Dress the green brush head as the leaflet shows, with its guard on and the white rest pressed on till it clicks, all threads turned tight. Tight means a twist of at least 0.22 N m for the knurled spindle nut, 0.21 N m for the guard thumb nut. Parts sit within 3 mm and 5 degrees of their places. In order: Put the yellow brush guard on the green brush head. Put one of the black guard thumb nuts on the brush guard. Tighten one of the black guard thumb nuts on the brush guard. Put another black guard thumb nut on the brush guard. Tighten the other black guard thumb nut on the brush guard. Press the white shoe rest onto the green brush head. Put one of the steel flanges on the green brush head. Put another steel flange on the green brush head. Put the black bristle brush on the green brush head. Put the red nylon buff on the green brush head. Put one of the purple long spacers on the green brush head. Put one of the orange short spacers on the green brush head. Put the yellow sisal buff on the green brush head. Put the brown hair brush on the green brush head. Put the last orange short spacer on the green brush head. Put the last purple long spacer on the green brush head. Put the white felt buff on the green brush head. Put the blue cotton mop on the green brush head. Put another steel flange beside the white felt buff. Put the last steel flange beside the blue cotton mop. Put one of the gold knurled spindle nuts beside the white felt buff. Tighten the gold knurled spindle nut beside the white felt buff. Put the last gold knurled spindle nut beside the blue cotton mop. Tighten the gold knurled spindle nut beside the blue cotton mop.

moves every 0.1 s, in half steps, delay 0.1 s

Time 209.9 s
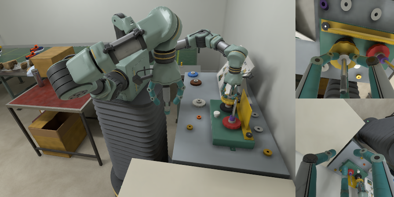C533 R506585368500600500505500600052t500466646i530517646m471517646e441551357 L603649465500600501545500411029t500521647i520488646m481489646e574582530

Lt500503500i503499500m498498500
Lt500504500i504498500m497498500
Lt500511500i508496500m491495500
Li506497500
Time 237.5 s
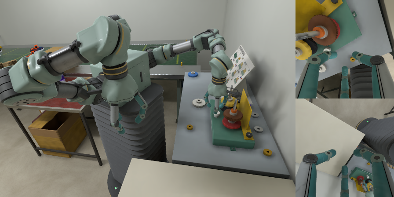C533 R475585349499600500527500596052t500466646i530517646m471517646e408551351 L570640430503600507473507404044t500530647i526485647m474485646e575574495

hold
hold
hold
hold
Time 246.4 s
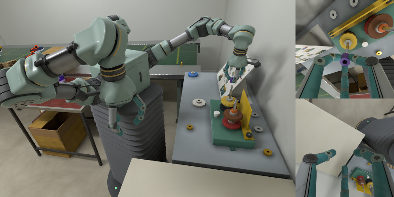C533 R474585348500600500527500596052t500466646i530517646m471517646e408551351 L603622465502599515478515404021t500518646i515491646m484491646e573563521

L499534502
L499536502
L499538502
L497546503
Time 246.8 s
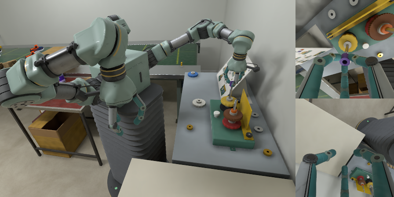C533 R474585348500600500527500596052t500466646i530517646m471517646e408551351 L603627465502599515478515404021t500518646i516491646m484490646e574566522

L497560503
L497574503
L500572503
L499562502t500494498i493504497m508504497
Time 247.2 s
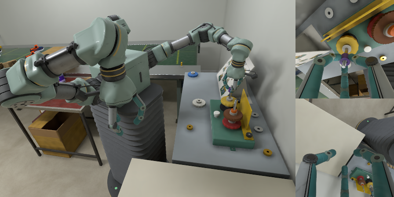C533 R474585348500600500527500596052t500466646i530517646m471517646e408551351 L603638465502599515478515404021t500518646i516491646m484490646e576572522

L499540502t500498499i497501499m503501499
L497524503t500501500i501500500m499500500
Lt500502500i502499500m498499500
Lt500503500i503498500m497499500
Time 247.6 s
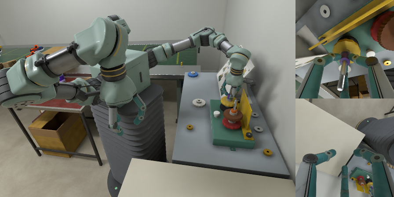C533 R474585348500600500527500596052t500466646i530517646m471517646e408551351 L603647465501599515478515404023t500519646i517490646m483490646e578577522

L499498502t500504500i503498500m497498500
Lt500509500i508495500m493496500
Li507496500
Lm495497500
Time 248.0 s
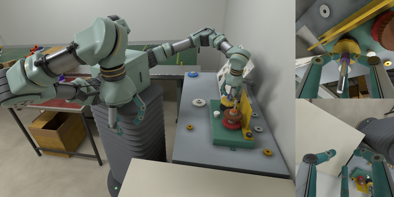C533 R474585348500600500527500596052t500466646i530517646m471517646e408551351 L603647465502599515478515404033t500525646i521488646m479488646e578577522

hold
L499498502
Li501500500
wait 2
L499474502t500505500i504498500m496498500
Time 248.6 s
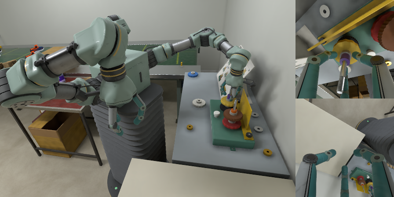C533 R474585348500600500527500596052t500466646i530517646m471517646e408551351 L603647465502599515478515404044t500530646i526485646m474485646e578577522

L499448502498500499500
L499414502497498497500i503498500
L497392503496498499500
L495374506494496501500
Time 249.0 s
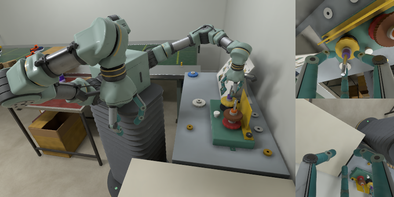C533 R474585348500600500527500596052t500466646i530517646m471517646e408551351 L603638465502599514479514403052t500535646i530483646m470483646e577573523

L489374514494496501500
L468398536494494501500
L445434561492492501500
L430484582
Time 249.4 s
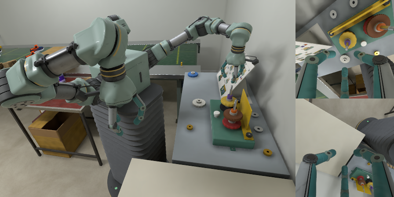C533 R474585348500600500527500596052t500466646i530517646m471517646e408551351 L600618468502599511481511402053t500535646i530483647m470483646e572563526

L425526588494494501500
L426560587494494501500
L430576582
L436588574496496502500
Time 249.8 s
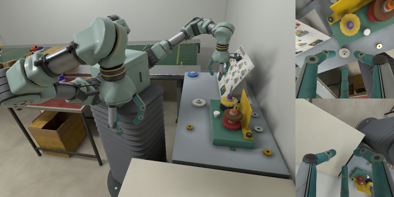C533 R474585348500600500527500596052t500466646i530517646m471517646e408551351 L587623483502600506485506401053t500535646i530483647m470483646e569567545

L441596565495496503500
L449604556495496503500
L455612548496496502500
L463616542497496500500
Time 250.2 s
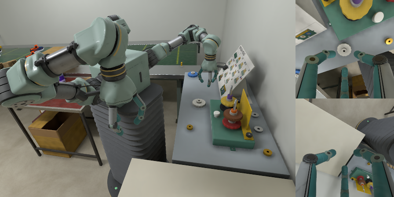C533 R474585348500600500527500596052t500466646i530517646m471517646e408551351 L577641494501600503487503401053t500535646i530483647m470483646e566580561

L467618537496496499500
L472610531494496501500
L476596526
L481570520
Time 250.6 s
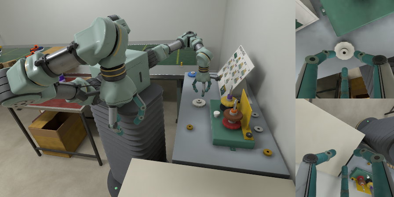C533 R474585348500600500527500596052t500466646i530517646m471517646e408551351 L572661500501600501490501401053t500535646i530483647m470483646e563592568

L486546514
L491524508
L495514506
hold
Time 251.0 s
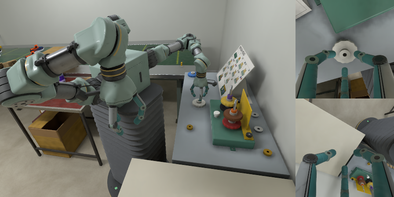C533 R474585348500600500527500596052t500466646i530517646m471517646e408551351 L570670503500600501490501400053t500535646i530483647m470483646e561596571

hold
hold
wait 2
L497512500
L497524500497498500500
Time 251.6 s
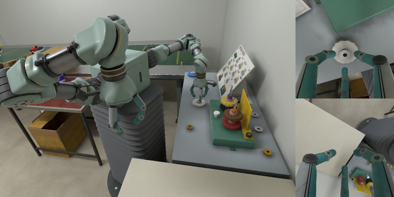C533 R474585348500600500527500596052t500466646i530517646m471517646e409551351 L570671503500600500490500400053t500535646i530483647m470483646e561596571

L497532500
L499530502t500497500i497502500m503502500
L499524502500500500500t500489500i490506500m510506500
L497516500t500489500i490506500
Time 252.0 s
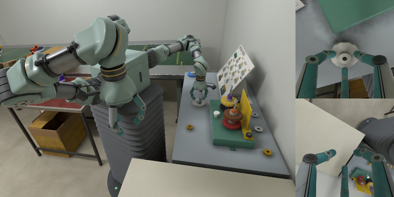C533 R474585348500600500527500596052t500466646i530517646m471517646e408551351 L569676503500600499491499400050t500533646i529484647m472484646e561598571

Lt500495500i496502500m504502500
Lt500497499i495503498m505503498
Lt500493497i491505496m509505496
Lt500491497i488507495m511506495
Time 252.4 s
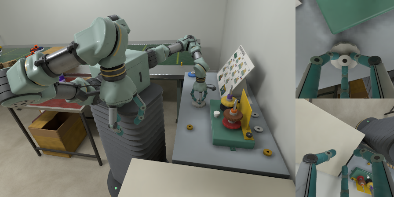C533 R474585348500600500527500596052t500466646i530517646m471517646e408551351 L569678503500600500491500400031t500524646i521488646m480488646e562599570

Lt500494498i492505497m508504497
hold
hold
L499474502i492504497m508505497
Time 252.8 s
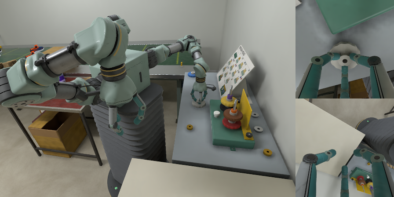C533 R474585348500600500527500596052t500466646i530517646m471517646e408551351 L569678503500600500491500400029t500523645i519489646m481489645e562599570

L500448500t500494498i491505497
L505416494m509505497e497472500
L511400486i491505496e505462488
L525390469500498500500
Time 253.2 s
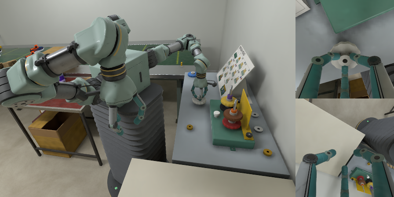C533 R474585348500600500527500596052t500466646i530517646m471517646e408551351 L570669502500600499491499400029t500523646i519489646m480489646e561597571

L536388457m510505496
L543388448
L545390446500498500500
L545390446
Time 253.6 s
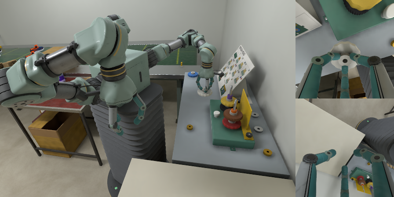C533 R474585348500600500527500596052t500466646i530517646m471517646e408551351 L577649495500600499492499400028t500523646i519489646m481489646e564588566

L545390446501498498500e521430434
L546390444501498498500
L549394444
L556406435500498500500
